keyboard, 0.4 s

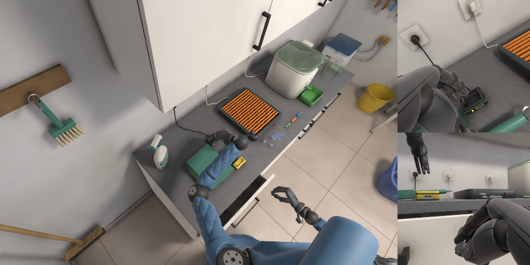R 474 1230 349, -76 57 32, -4 -53 85, 0, tips 16 40 123, 24 52 125, 6 50 124, -13 51 121. L 180 1014 578, 14 98 14, 67 1 -74, 60, tips 17 -8 124, 27 -85 125, 6 -85 125, -16 -85 121. Camera 1405, 2 85 53, 100 -3 0

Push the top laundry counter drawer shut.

R> a11 f15 w3 e3 L> d25 f21 w5 k2 e1 j2
